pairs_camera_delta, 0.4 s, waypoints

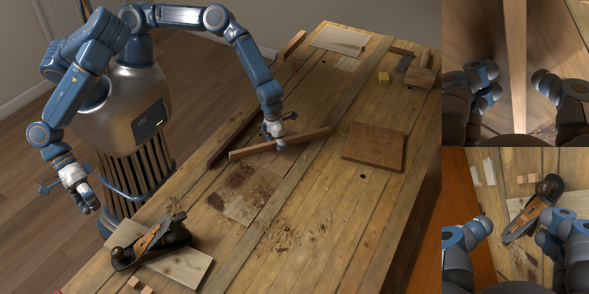R -344 150 977, 52 85 6, -41 18 90, 48, tips 0 -36 116, 15 34 117, -15 34 117. L 205 -21 1364, 20 73 65, 30 59 -75, 33, tips 0 29 115, 15 -27 117, -15 -27 117. Camera 1013, -4 -69 -72

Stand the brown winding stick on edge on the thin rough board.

R: position x=+0 y=+0 z=+0 grip=+1 thumb thumb_x=+0 thumb_y=+0 thumb_z=-1 index index_x=+0 index_y=+0 index_z=+0 middle middle_x=+0 middle_y=+0 middle_z=+0 | L: position x=-1 y=-12 z=-12 grip=-1 thumb thumb_x=+0 thumb_y=-1 thumb_z=+1 index index_x=+0 index_y=-1 index_z=+0 middle middle_x=+0 middle_y=-1 middle_z=-1
